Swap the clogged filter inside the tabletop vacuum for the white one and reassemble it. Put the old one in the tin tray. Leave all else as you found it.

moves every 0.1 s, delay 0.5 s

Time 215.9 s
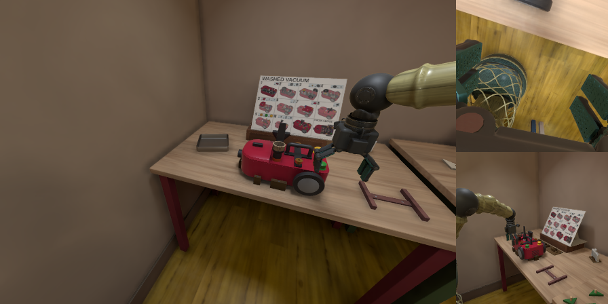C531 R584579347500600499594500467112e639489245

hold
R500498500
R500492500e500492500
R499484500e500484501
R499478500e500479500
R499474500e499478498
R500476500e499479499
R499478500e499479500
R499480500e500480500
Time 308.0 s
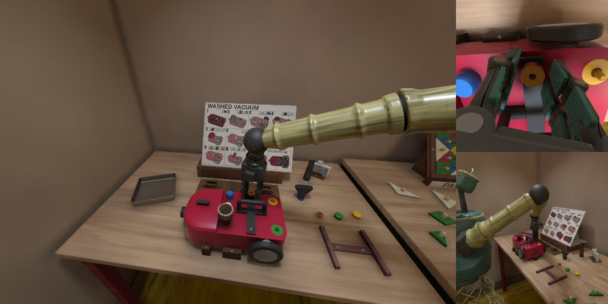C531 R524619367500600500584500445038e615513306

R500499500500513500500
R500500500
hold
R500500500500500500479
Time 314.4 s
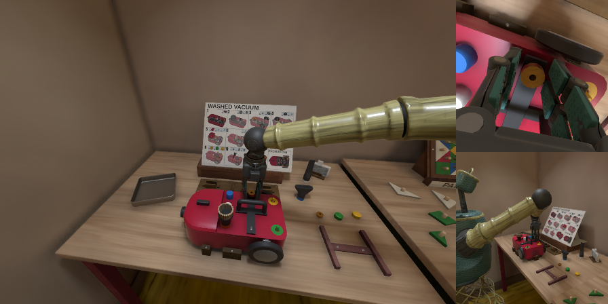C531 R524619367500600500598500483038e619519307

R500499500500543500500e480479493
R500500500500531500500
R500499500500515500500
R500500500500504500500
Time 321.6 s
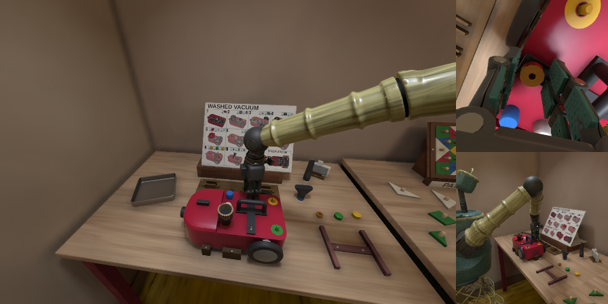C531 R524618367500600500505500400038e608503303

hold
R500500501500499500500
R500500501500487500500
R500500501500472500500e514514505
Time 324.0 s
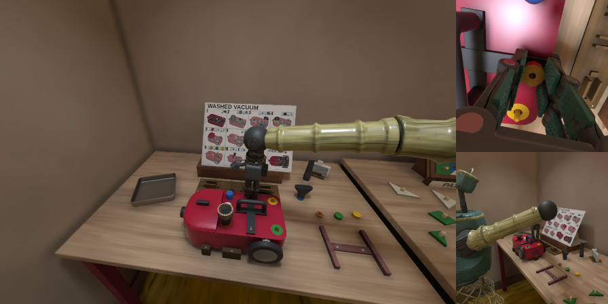C531 R524618367500600499507501600024e628538312

R498500501500448500500e503514503
R498500501500448500500e503515503
R498500501500448500500e502514503
R498500501500449500500e501513503
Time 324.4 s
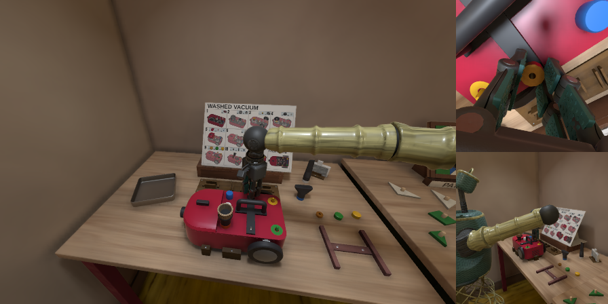C531 R524618367501600500435501576024e629544313

R498500501500451500500e501513503
R498500501500455499500
R498500501500463499514e499508503
R498500501500479499500
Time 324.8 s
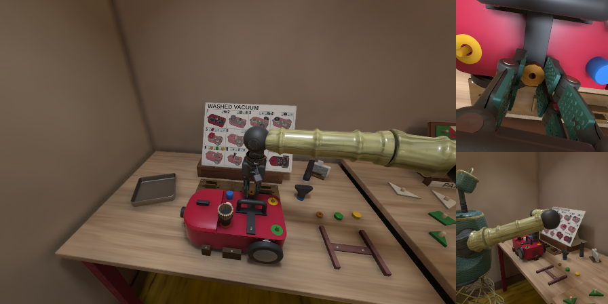C531 R524618367500600500402500518024e631549314

R499500500500497500500
R500500499500516500500
R500500499500532500500e498492499
R499499500500543500500e498491499
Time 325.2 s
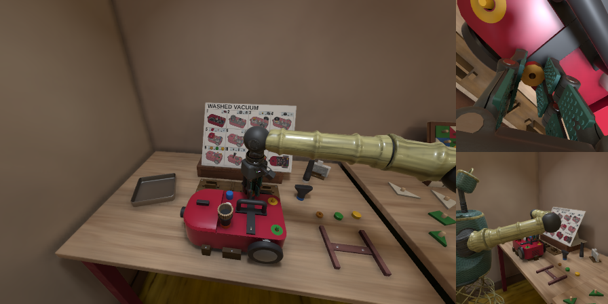C531 R524618367500600500413500451025e631553315

R500499501500549500500e498489498
R500500500500550500500e498488498
R499500499500551500500e498488498
R499499500500550500500e497487498
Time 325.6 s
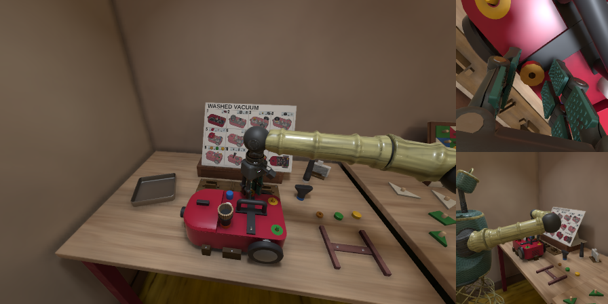C531 R524618368500600500410500456038e631554315

R500500500500550500500e498487497
R500500500500551500500e498487497
R500499499500550500500e497486497
R499499500501550500500e497486497
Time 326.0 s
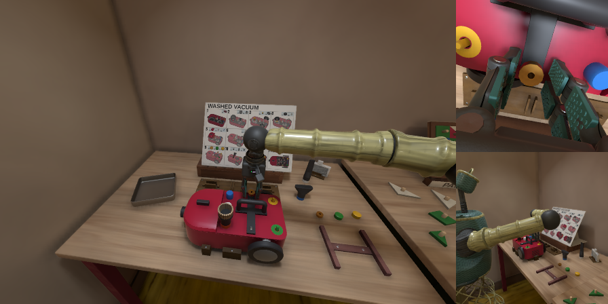C531 R524618368500600500407500537038e630548314

R500500500501550500500
R500500500500551501500e496485496
R500499500500551501500e496485496
R500500500500551500500e495485497
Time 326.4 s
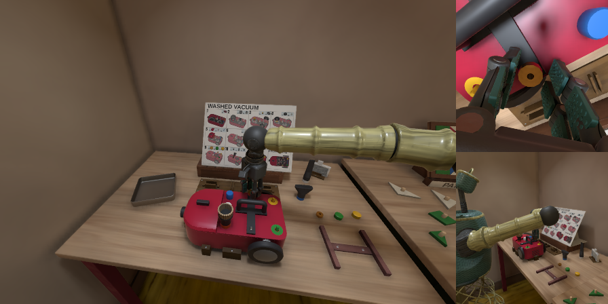C531 R524618367500600499451501587038e629544313

R500500499500552500500e494483496
R499500499500552500500e493482496
R500499500500553500500e492481496
R500499500500553501500
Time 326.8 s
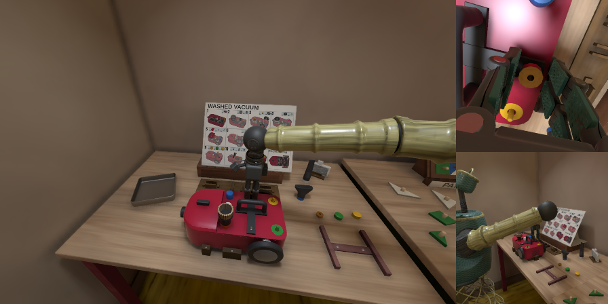C531 R524618368500600500535500594038e627535311

R500499500500553501500e491480494
R500499500500553500500e490481495
R500500500500553500500e488479495
R499499500500553500500e486477494
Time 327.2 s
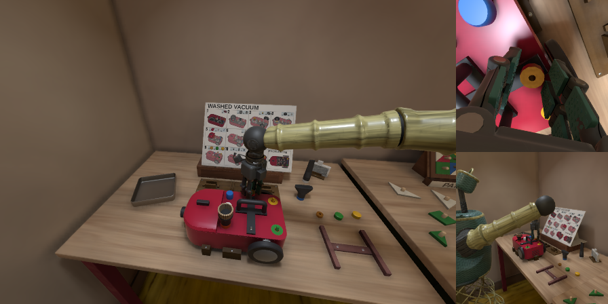C531 R524618367500600500592500540038e624528310

R499499499500553500500e485477493
R500500500500553500500
R500500500500552500500e482475492
R500499500501549500500e484478493
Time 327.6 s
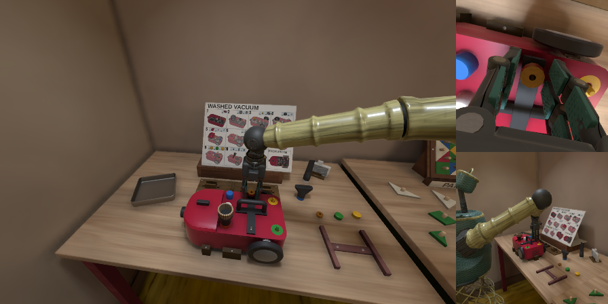C531 R524618367500600500596500471038e620521308

R500499500501543500500
R500500500500530501500
R499500500500513500500e496496498
hold
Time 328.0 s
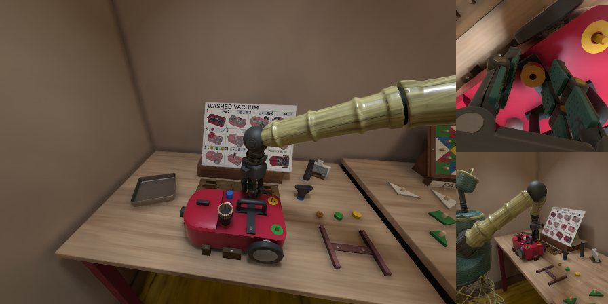C531 R524618367500600500536500407038e611507304

R501500500500500500500
hold
R499499499500500500479
hold
